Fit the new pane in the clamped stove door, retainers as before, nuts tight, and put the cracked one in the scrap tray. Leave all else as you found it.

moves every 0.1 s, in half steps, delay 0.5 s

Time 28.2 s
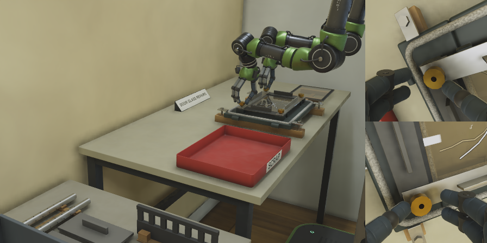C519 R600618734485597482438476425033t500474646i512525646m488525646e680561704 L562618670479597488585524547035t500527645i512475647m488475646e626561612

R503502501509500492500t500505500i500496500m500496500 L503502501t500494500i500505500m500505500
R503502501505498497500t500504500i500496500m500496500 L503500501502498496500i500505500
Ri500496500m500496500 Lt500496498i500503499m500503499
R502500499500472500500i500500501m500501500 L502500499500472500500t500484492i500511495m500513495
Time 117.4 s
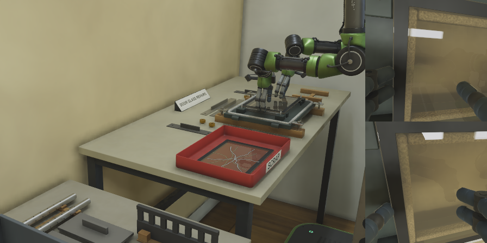C519 R614623713475596488457478412070t500455646i512543647m488542647e707560701 L588622671512597519549477584070t500544645i512457646m488457646e645561599

hold
Rt500527496i500505500m500505500 Lt500504500i500522497m500521498
R491496489t500523497i500507500m500507500 Lt500507500i500518498m500517499
Rt500522498 L509496506i500517499m500516500
R493496492t500521498 Li500516499m500515500
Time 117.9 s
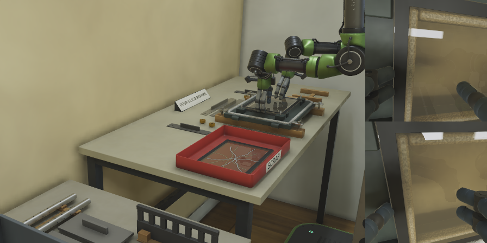C519 R614624713475596488457478412070t500455646i512543647m488542647e707560701 L588623671512597519549478584070t500544645i512457646m488457646e644561599

R494496494t500520498 L507498503i500516499m500515500
R498496497t500519499 Li500515499m500514500
R499498498t500518499 L503498501i500514499m500513499
R501498502498498501500t500516499 L502498499i500513499m500512499
R503498505t500514499 L500500496i500511499m500510499
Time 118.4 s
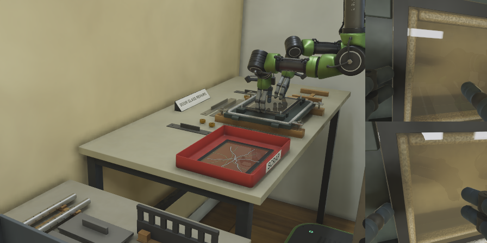C519 R614624713475596488457478412076t500455646i512549647m488548647e707560701 L588623671512597519549477584078t500550645i512456647m488455647e644561599

R504498507t500511499 L500500493i500509500m500508500
R506498510t500508499 L499500491i500507500m500506500
R506498510t500504500 L499498491i500504500m500503500
R505498509t500499500 L498498492i500501500m500501500
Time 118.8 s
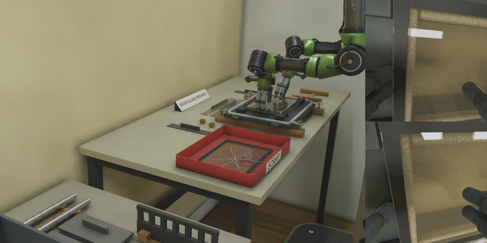C519 R614624714474596487458477412074t500458646i512549647m488549647e707560701 L588623671512597520549477584077t500551645i512457647m488457647e644561599

Rt500495500 Li500498500m500497500
Rt500490500 Li500493500m500492500
Rt500488500 Li500490500m500490500
Rt500490500 Li500491500
